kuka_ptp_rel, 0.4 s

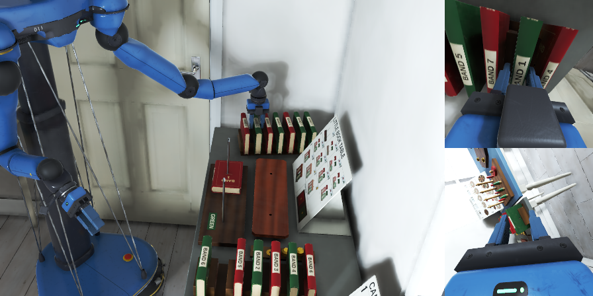R joints 4 -29 140 3 -56 -94, 430 -227 219, 82 0 -58, -58 0 -82, 42. L joints 57 41 51 0 -92 -106, 398 710 112, 0 1 -100, -76 -65 0, 37. Torso joints 681. Base. Camera 1325 -826 1209, -48 67 -57, 80 60 2

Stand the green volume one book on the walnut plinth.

R: PTP_REL {A1 0.09, A2 -0.03, A3 0.00, A4 0.10, A5 0.03, A6 -0.09}
L: PTP_REL {A1 -0.01, A2 -0.06, A3 0.84, A4 0.00, A5 -0.79, A6 0.00}
L: GRIP(0.1)
